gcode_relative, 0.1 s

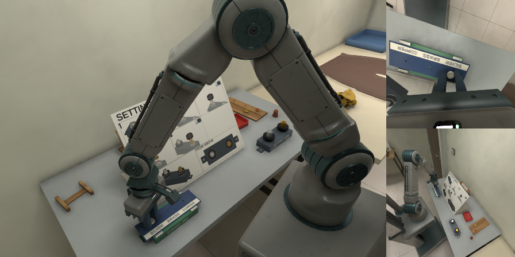R 397 275 42, 0 1 -100, -19 98 1, 18. Base. Camera 38 530 647, 51 -63 -59, -79 -61 -2

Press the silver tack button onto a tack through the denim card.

G91 G1 X0.0 Y0.0 Z0.0 A0.0 B0.0 C0.0 S32.5
